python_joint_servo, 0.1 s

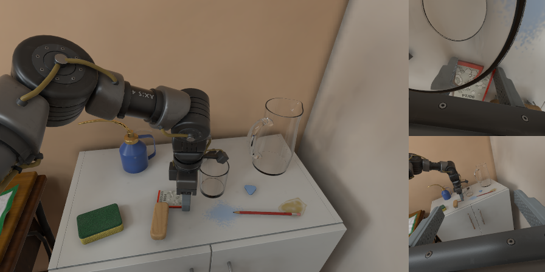R joints 69 42 -40 144 -44 -15 -68, 413 -35 332, 30 95 -7, 95 -31 -5, 110. L joints -48 115 14 78 -59 23 -93, 413 678 12, -3 0 -100, -18 -98 0, 56. Torso joints 601. Camera 353 228 572, 17 77 -61, 98 -19 4
right.servo_j([1.199, 0.735, -0.691, 2.510, -0.770, -0.256, -1.187])
right.gripper.move(0.110)
left.servo_j([-0.834, 2.006, 0.248, 1.368, -1.034, 0.405, -1.615])
left.gripper.move(0.056)
torso.move(0.601)

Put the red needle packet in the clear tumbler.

right.servo_j([1.199, 0.736, -0.690, 2.511, -0.770, -0.256, -1.187])
left.servo_j([-0.798, 2.010, 0.236, 1.372, -1.058, 0.412, -1.622])
left.gripper.move(0.052)
